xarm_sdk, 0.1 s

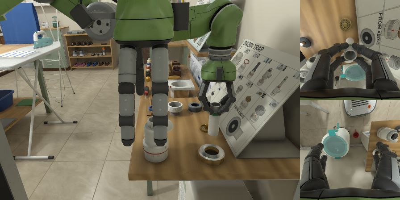R 365 -187 264, 0 0 -100, 14 99 0, 126, tips 18 -74 147, 18 74 147, -18 74 147, -18 -74 147. L 581 91 112, 2 0 -100, 95 -31 2, 7, tips 19 12 145, 18 -11 145, -18 -11 145, -18 11 145. Base. Camera 348 -464 394, 6 91 -40, 100 -8 -3
right.set_servo_cartesian([364.5, -187.0, 264.1, -179.9, -0.1, 172.2])
right.set_gripper_position(850)
right.move_thumb(18.4, -73.8, 146.7)
right.move_index(18.4, 73.7, 146.7)
right.move_middle(-18.4, 73.7, 146.7)
right.move_ring(-18.4, -73.6, 146.7)
left.set_servo_cartesian([581.3, 90.6, 112.4, 178.9, -0.1, 72.0])
left.set_gripper_position(45)
left.move_thumb(18.5, 11.7, 145.4)
left.move_index(18.4, -11.0, 145.3)
left.move_middle(-18.4, -10.7, 145.2)
left.move_ring(-18.4, 11.3, 145.3)
base.move(0.0, 0.0, 0.0)

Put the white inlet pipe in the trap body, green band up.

right.set_servo_cartesian([363.8, -187.0, 264.3, -179.9, 0.0, 172.2])
left.set_servo_cartesian([544.7, 80.1, 141.7, 177.4, 0.2, 93.0])
left.set_gripper_position(0)
left.move_thumb(18.5, 8.7, 144.4)
left.move_index(18.4, -6.0, 143.3)
left.move_middle(-18.4, -6.7, 143.2)
left.move_ring(-18.4, 6.3, 143.3)
base.move(0.1, -0.1, 0.0)
